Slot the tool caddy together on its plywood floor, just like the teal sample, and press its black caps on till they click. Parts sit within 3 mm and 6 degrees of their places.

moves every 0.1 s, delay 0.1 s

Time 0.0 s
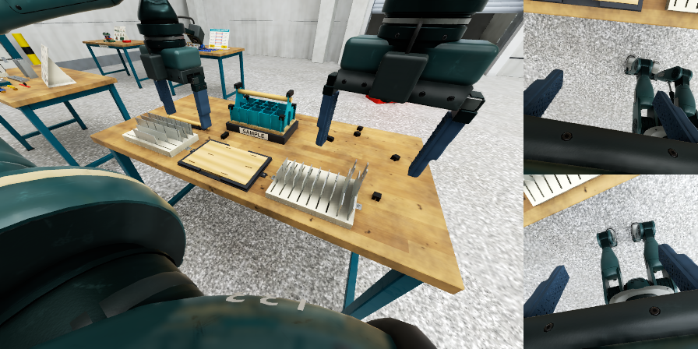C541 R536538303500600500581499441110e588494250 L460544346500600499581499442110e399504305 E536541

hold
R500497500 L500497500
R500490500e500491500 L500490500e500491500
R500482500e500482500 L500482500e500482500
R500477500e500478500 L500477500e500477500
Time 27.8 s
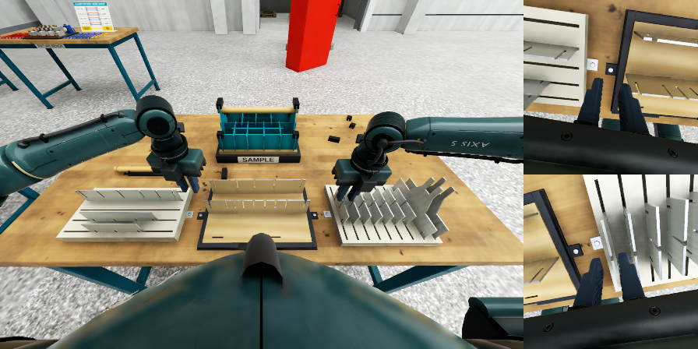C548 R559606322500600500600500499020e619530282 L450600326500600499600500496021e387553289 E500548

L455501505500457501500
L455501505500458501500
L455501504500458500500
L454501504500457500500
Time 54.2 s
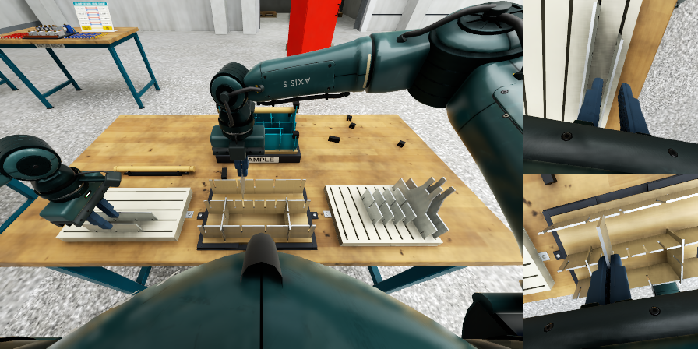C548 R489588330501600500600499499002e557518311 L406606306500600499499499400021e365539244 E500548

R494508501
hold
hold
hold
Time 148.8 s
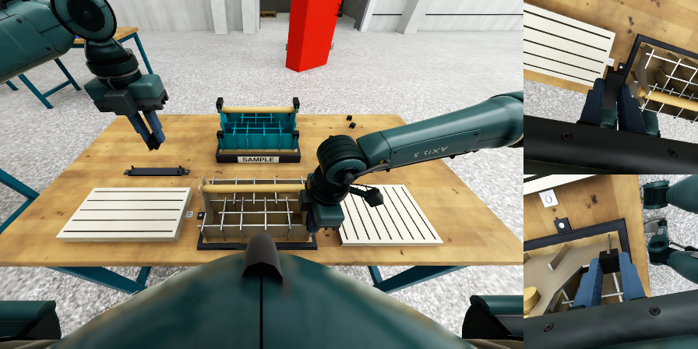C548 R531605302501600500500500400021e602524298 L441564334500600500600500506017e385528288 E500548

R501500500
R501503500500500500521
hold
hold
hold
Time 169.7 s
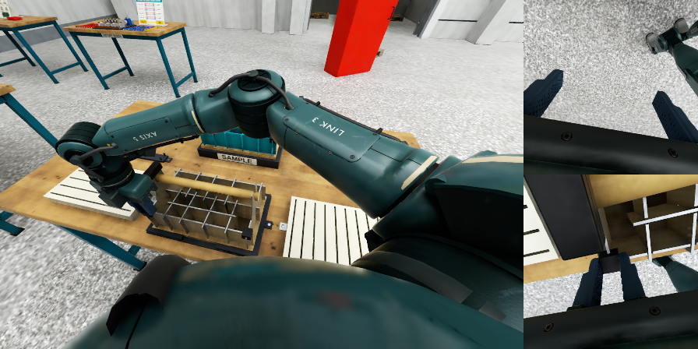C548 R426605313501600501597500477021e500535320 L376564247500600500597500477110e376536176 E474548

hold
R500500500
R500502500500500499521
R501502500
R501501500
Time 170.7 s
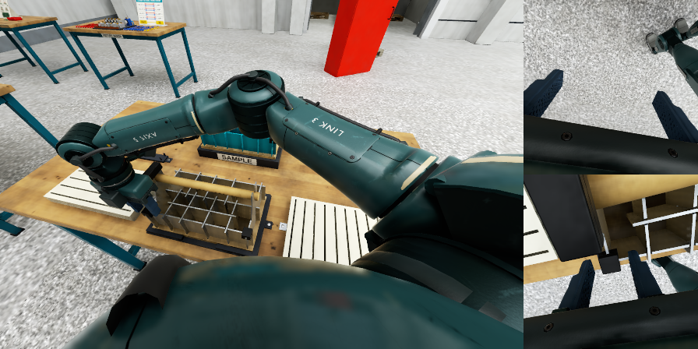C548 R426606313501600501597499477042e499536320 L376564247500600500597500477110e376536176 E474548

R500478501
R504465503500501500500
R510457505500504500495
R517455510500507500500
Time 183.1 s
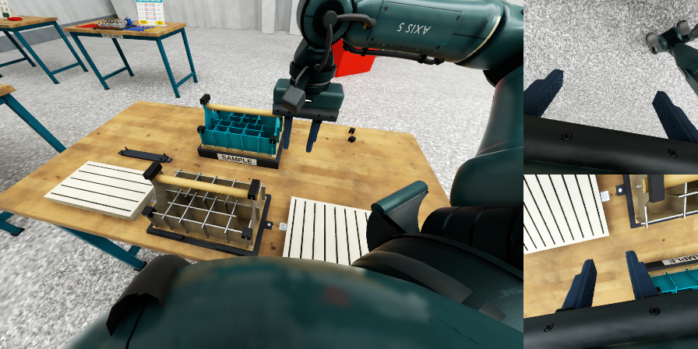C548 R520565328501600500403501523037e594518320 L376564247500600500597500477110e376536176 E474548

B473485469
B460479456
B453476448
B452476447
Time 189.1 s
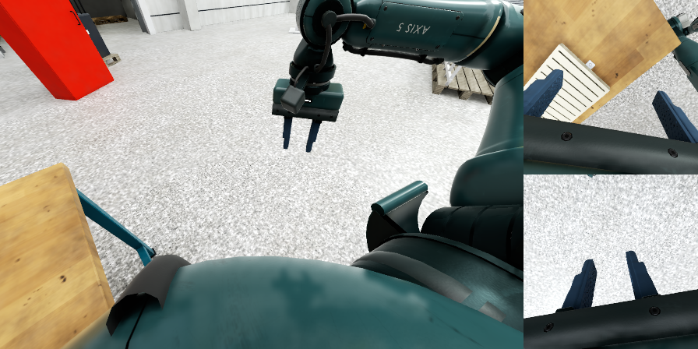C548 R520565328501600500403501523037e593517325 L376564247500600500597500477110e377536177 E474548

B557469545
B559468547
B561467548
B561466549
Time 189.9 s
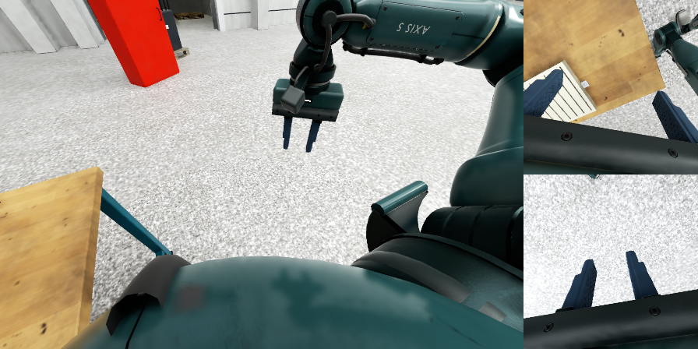C548 R520565328501600500403501523037e592518326 L376564247500600500597500477110e377537178 E474548

B565464552
B566464553
B567464553
B567464553
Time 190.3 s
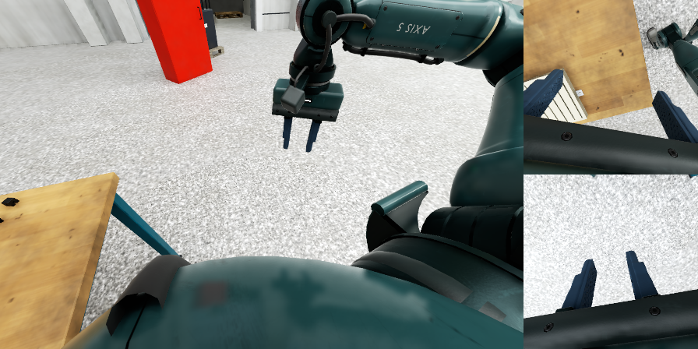C548 R520565328501600500403501523037e594518320 L376564247500600500597500477110e376537176 E474548

B567464553
B567464553
B566464553
B565464552
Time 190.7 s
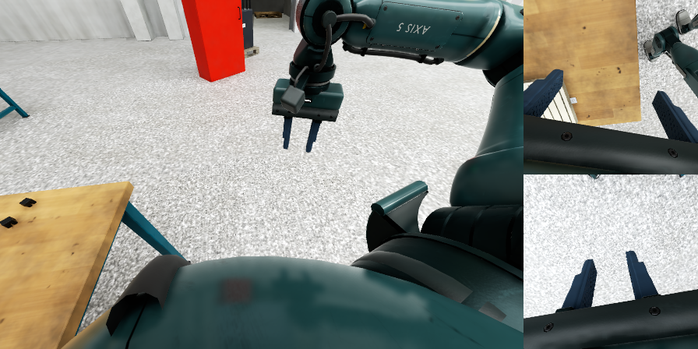C548 R520565328501600500403501523037e592517326 L376564247500600500597500477110e378536178 E474548

B565465551
B565465551
B564465551
B562466550
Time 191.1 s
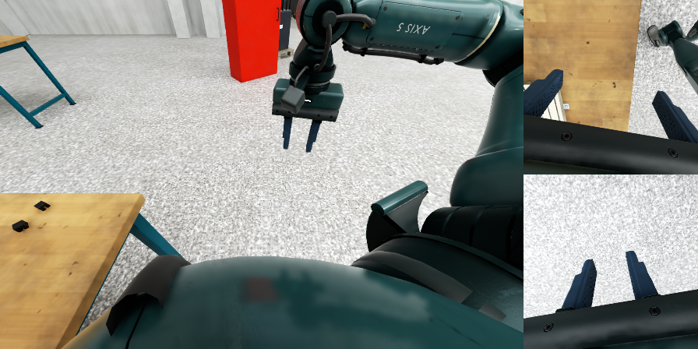C548 R520565328501600500403501523037e594518320 L376564247500600500597500477110e376537176 E474548

B561467549
B560467547
B559467546
B557468545
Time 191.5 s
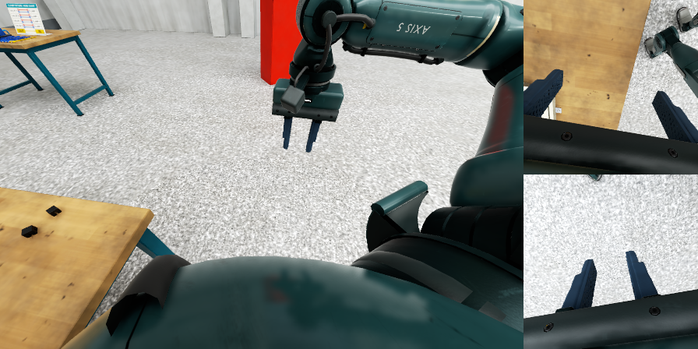C548 R520565328501600500403501523037e594518320 L376564247500600500597500477110e376537176 E474548

B555470545
B553471543
B551471541
B550472539
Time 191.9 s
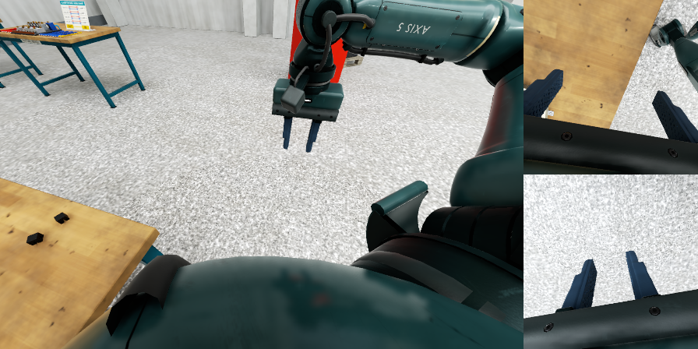C548 R520565328501600500403501523037e594518320 L376564247500600500597500477110e376536176 E474548

B548473538
B545475536
B542476534
B540477532
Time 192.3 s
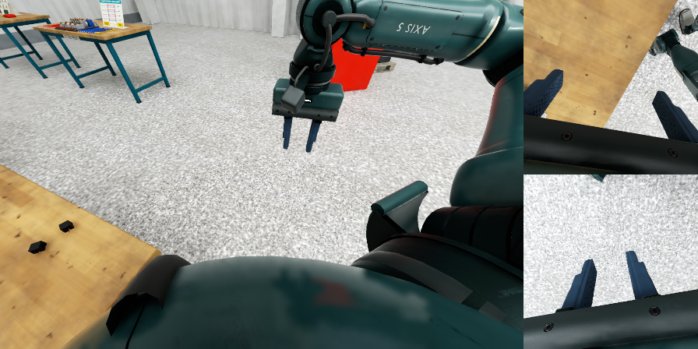C548 R520565328501600500403501523037e594517320 L376564247500600500597500477110e376536176 E474548

B538478531
B535480529
B533482526
B530483524
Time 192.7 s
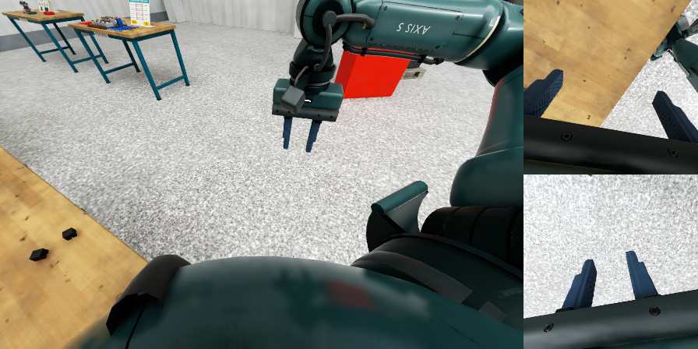C548 R520565328501600500403501523037e594517320 L376564247500600500597500477110e376536176 E474548

B527484522
B524486519
B521488517
B518489515
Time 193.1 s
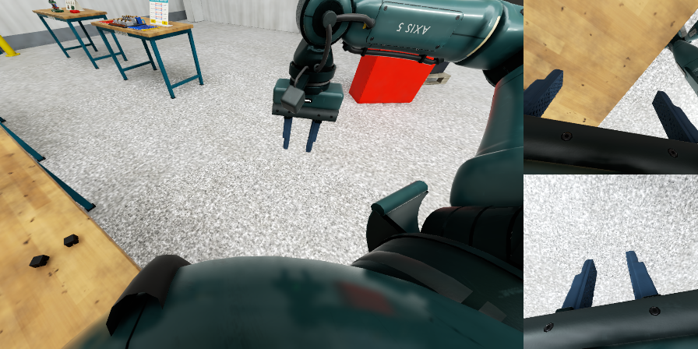C548 R520565328501600500403501523037e594517320 L376564247500600500597500477110e376536176 E474548

B515491512
B512493509
B509495507
B506496505
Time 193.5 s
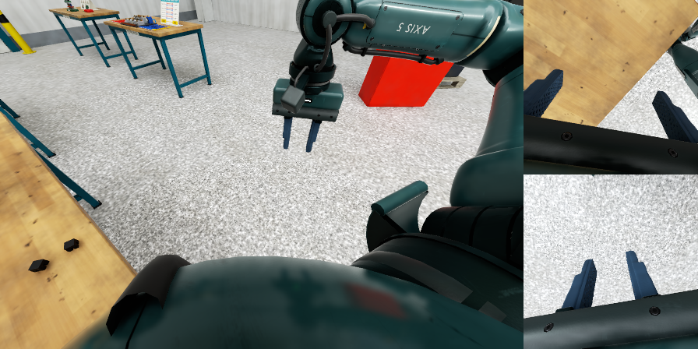C548 R520565328501600500403501523037e594517321 L376564247500600500597500477110e376536176 E474548

B503498503
B502498503
B503497507
B506493514
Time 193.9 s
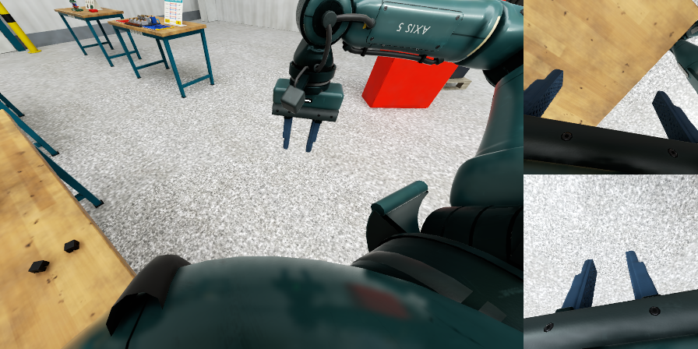C548 R520565328501600500403501523037e594518320 L376564247500600500597500477110e376536176 E474548

B510490522
B513486529
B516484535
B519481541
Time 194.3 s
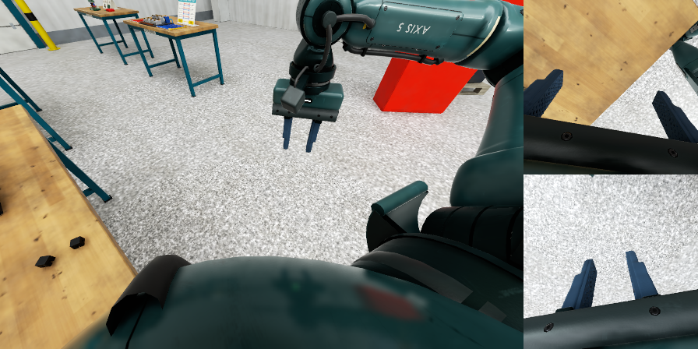C548 R520565328501600500403501523037e594518320 L376564247500600500597500477110e376536176 E474548

B522478548
B525475554
B527473559
B530472563
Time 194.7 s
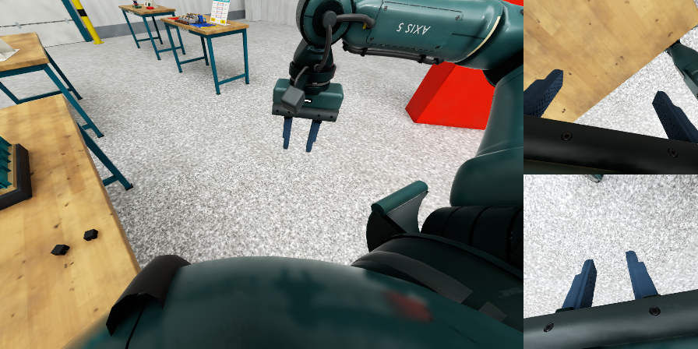C548 R520565328501600500403501523037e594518320 L376564247500600500597500477110e376537176 E474548

B532470568
B534468572
B535467575
B536466577
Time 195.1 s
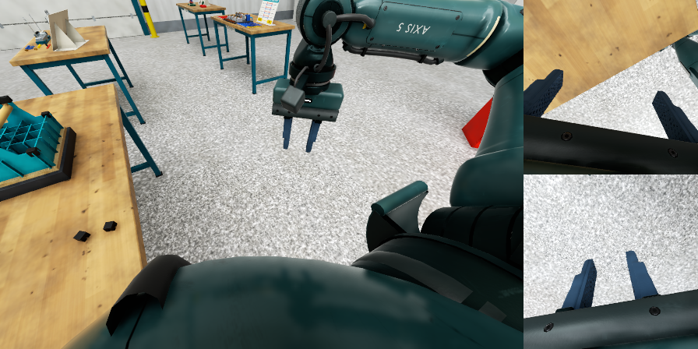C548 R520565328501600500403501523037e594517320 L376564247500600500597500477110e376537176 E474548

B537465579
B538464581
B539464582
B539464582
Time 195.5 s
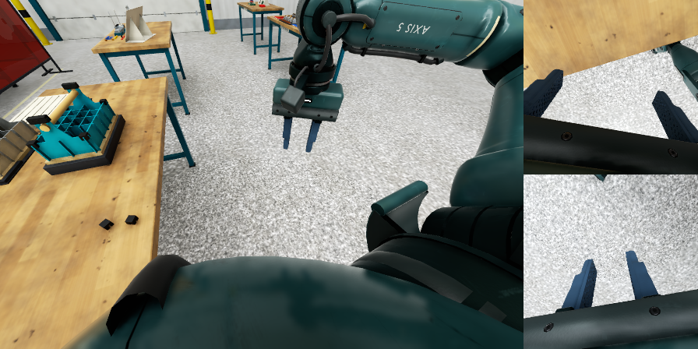C548 R520565328501600500403501523037e594517320 L376564247500600500597500477110e376537176 E474548

B538464581
B538465580
B537466579
B536467576
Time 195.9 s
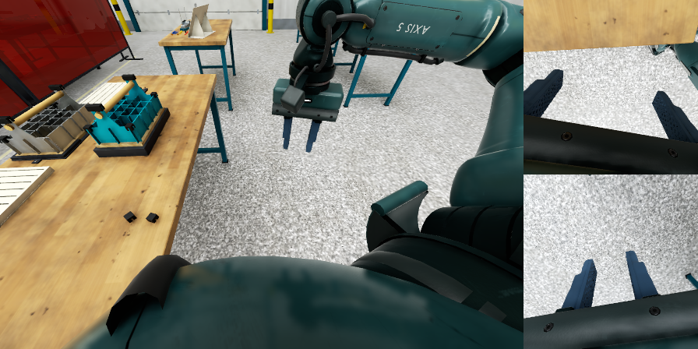C548 R520565328501600500403501523037e594517320 L376564247500600500597500477110e376537176 E474548

B534468573
B532469569
B530471565
B528472561
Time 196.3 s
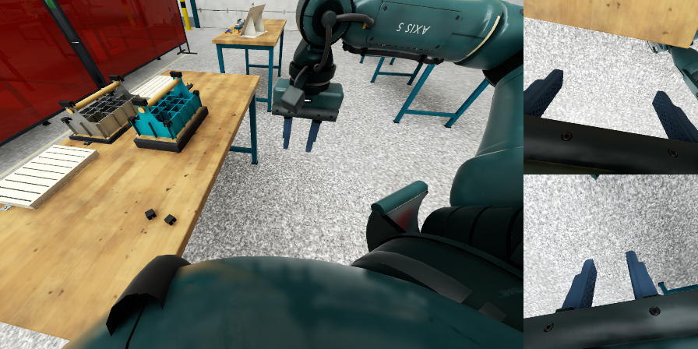C548 R520565328501600499403501523037e594517320 L376564247500600500597500477110e376537176 E474548

B526475556
B523477550
B520480544
B517483538
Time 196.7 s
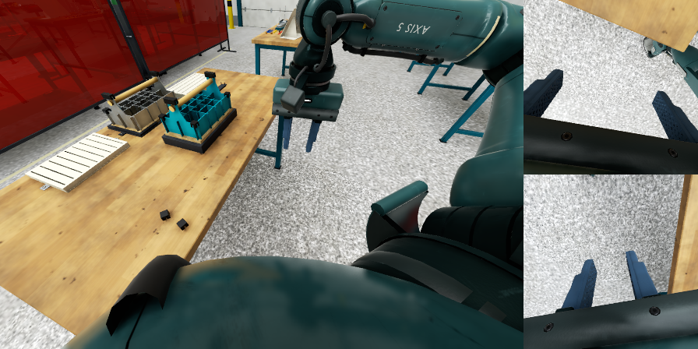C548 R520565328501600500403501523037e593517323 L376564247500600500597500477110e378536175 E474548

B514486531
B511489524
B507492517
B504495510
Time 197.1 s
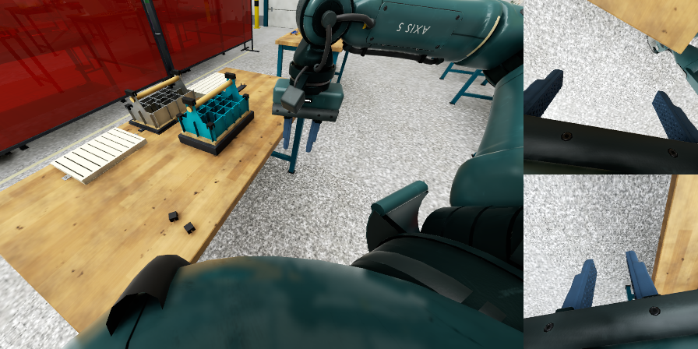C548 R520565328501600500403501523037e594517320 L376564247500600500597500477110e376536176 E474548

B502497505
B503496508
B507491518
B512485531
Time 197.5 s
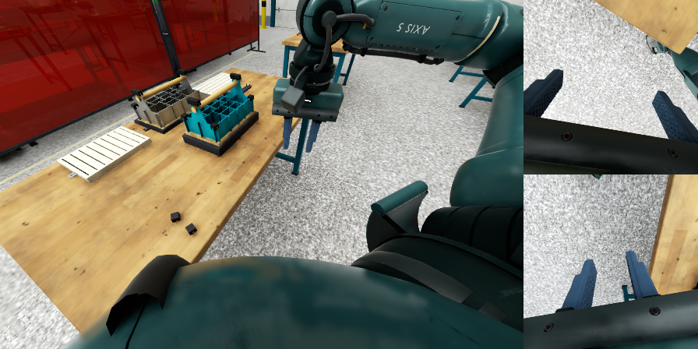C548 R520565328501600500403501523037e594518320 L376564247500600500597500477110e376537176 E474548

B516480543
B520476552
B523472560
B525469566
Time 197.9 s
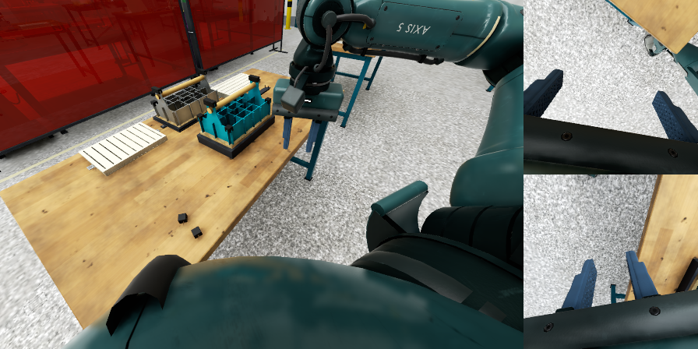C548 R520565328501600500403501523037e594518320 L376564247500600500597500477110e376537176 E474548

B527467571
B528466573
B529466573
B528468571
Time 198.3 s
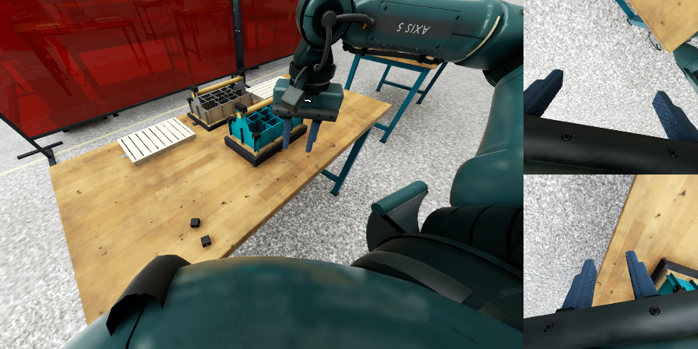C548 R520565328501600500403501523037e594517320 L376564247500600500597500477110e376536176 E474548

B526470567
B523472561
B520475554
B517479545
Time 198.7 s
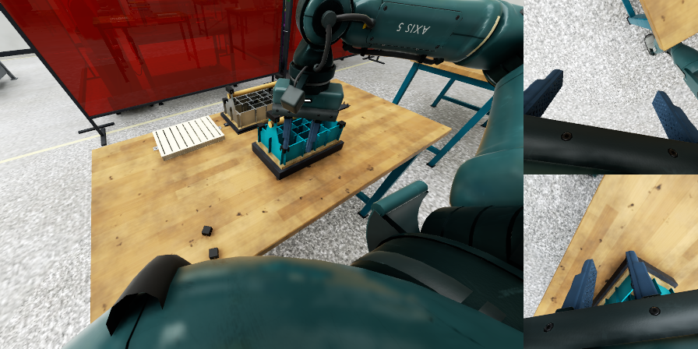C548 R520565328501600500403501523037e594517320 L376564247500600500597500477110e376537176 E474548

B513484535
B508489523
B504495511
hold
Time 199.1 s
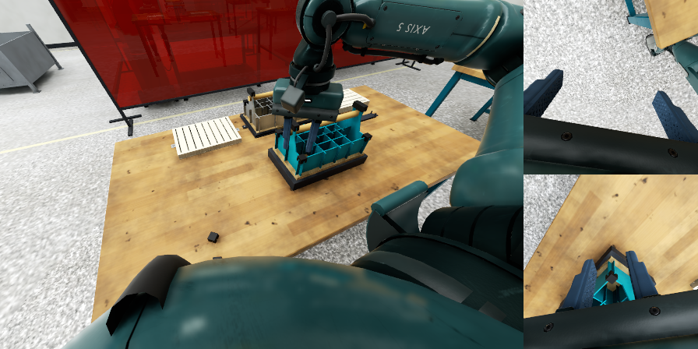C548 R520565328501600499403501523037e594517321 L376564247500600500597500477110e377536175 E474548

hold
hold
hold
R493507497500500500505
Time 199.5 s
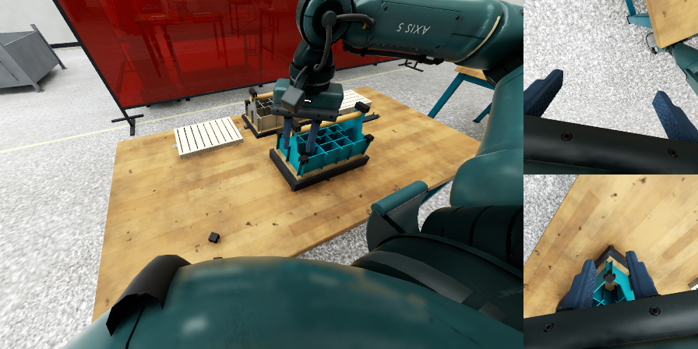C548 R520565328501600500403501523037e594518320 L376564247500600500597500477110e376536176 E474548

R484516492
R474525488500501500500
R468531485500502500500
R465535484
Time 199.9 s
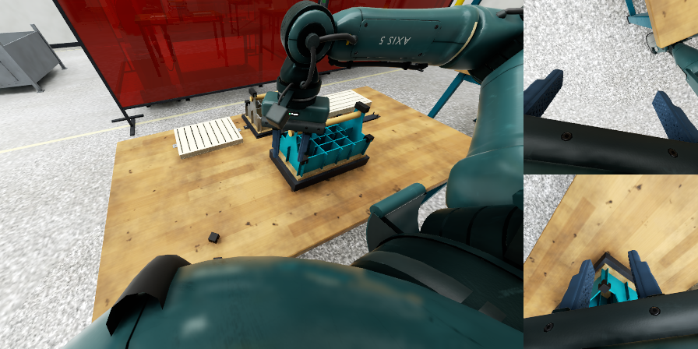C548 R515569325501600500403501523042e588517324 L376564247500600500597500477110e376536176 E474548

R464535483500501501500
R464536483500502501500e455502516
R464536483e452504514
R463535483500501500500e450511513
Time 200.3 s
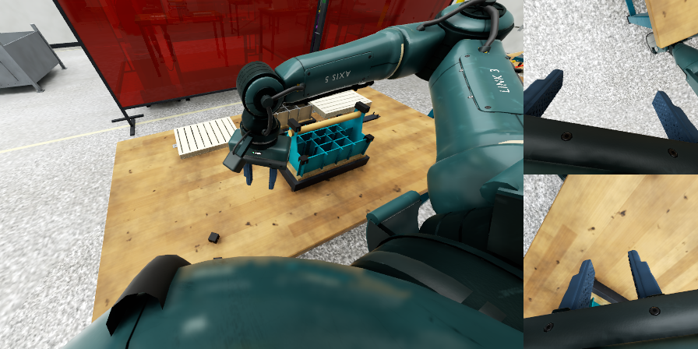C548 R498586317501600500403501526042e570518332 L376564247500600500597500477110e376536176 E474548

R463535483500502500500e450516510
R463536483500502501500e452517506
R463536483
R464535484500501501500
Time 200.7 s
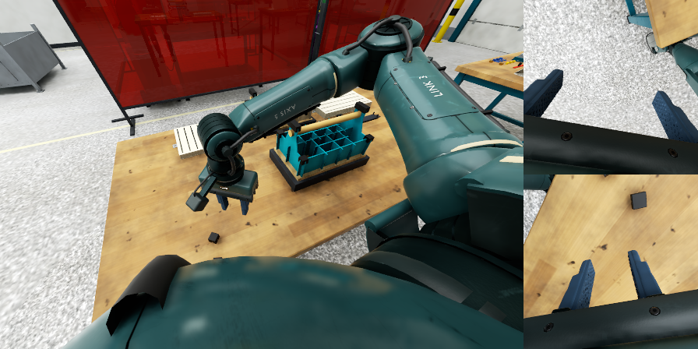C548 R482602310501600500404501528042e548524337 L376564247500600500597500477110e376536176 E474548

R467533485500502501500
R476527489
R487520494
R495511498
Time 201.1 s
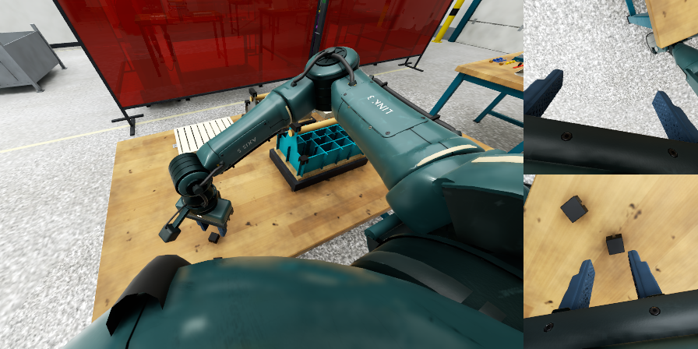C548 R469616303501600500404501530042e531533336 L376564247500600500597500477110e376536176 E474548

hold
hold
hold
R499505500
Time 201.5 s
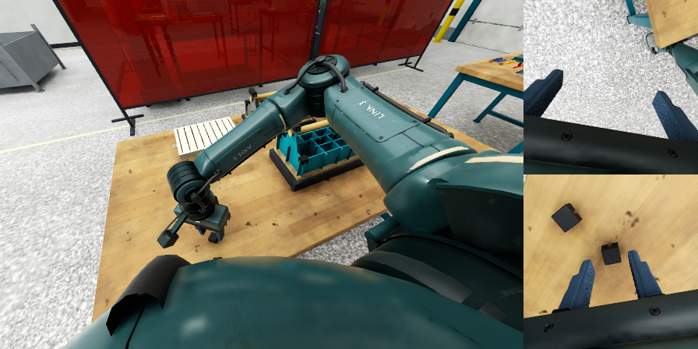C548 R467619303500600500405500530042e529535336 L376564247500600500597500477110e376536176 E474548

R499510500
R500512500
R500511501500501500500
R500507501
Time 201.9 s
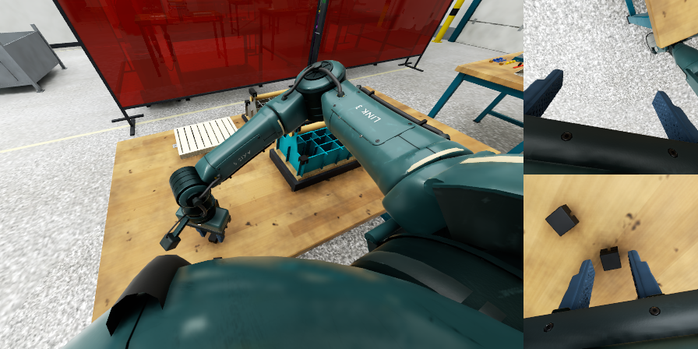C548 R467623303500600500405500530042e528537335 L376564247500600500597500477110e376536176 E474548

hold
hold
R500500500500500500460
R500500500500500500460
R500500500500500500463
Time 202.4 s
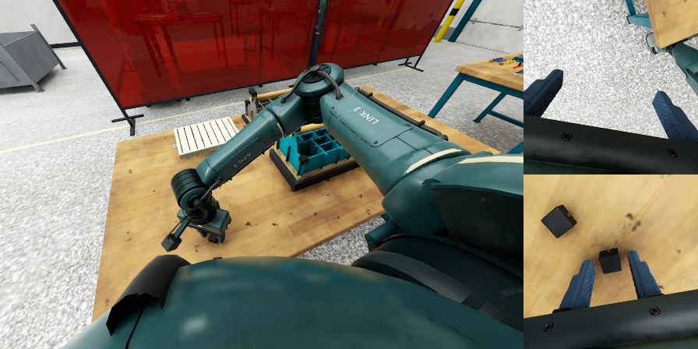C548 R467624303500600500405500530037e528538335 L376564247500600500597500477110e376536176 E474548

hold
hold
hold
R500498500
R500490500
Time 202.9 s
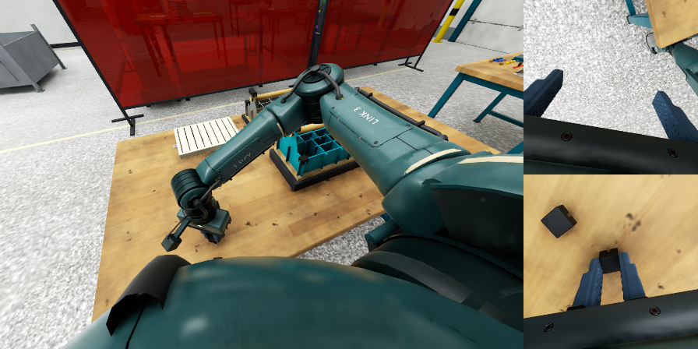C548 R467624303500600500405500530021e528538335 L376564247500600500597500477110e376536176 E474548

R502479501
R508469504
R516462508e522473503
R525463513500500499500
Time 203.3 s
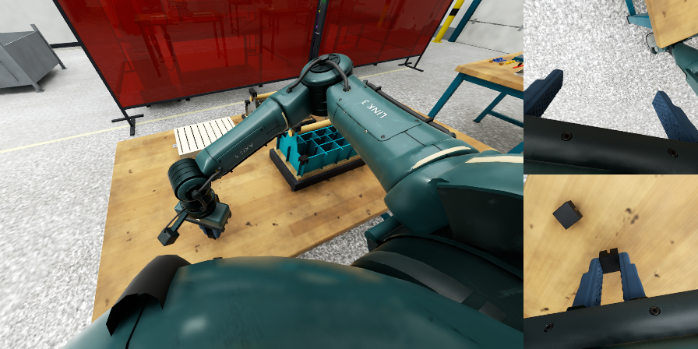C548 R468618303500600500405500530021e531533336 L376564247500600500597500477110e376536176 E474548

R532466516
R535468517
R535468517
R535467517
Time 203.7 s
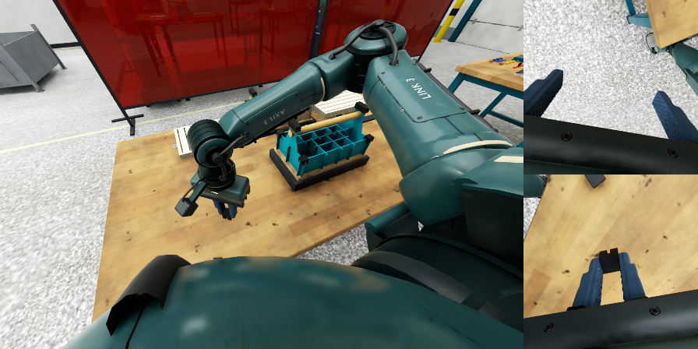C548 R482600310500600500405500531021e548523337 L376564247500600500597500477110e376537176 E474548

R535468517
R535468517
R535468517
R535468517
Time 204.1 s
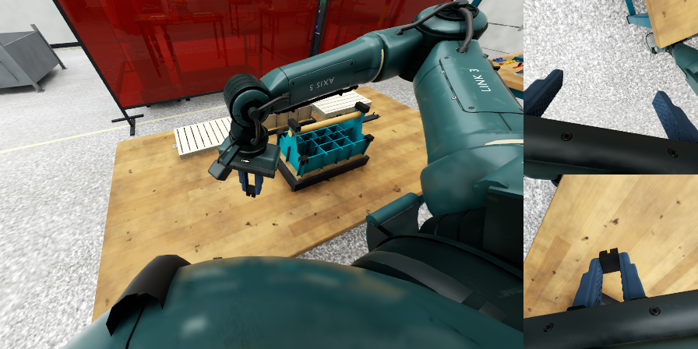C548 R497586318500600500405500531021e569518333 L376564247500600500597500477110e376537176 E474548

R534468518e539496482
R533469518e535496481
R531471516
R524477512
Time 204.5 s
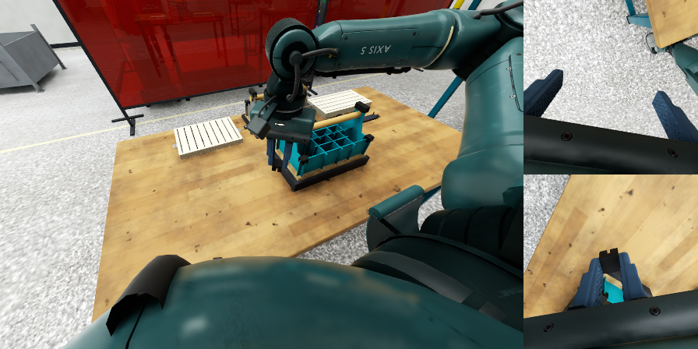C548 R512572325500600500405500531021e587517325 L376564247500600500597500477110e376536176 E474548

R516485508
R508493505
hold
hold
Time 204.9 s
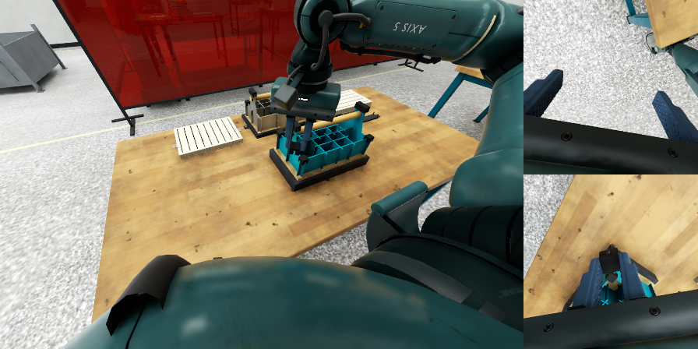C548 R520565329501600499405501531021e594517321 L376564247500600500597500477110e376536176 E474548

R500500500
hold
B499498504
B496494512
B494489521
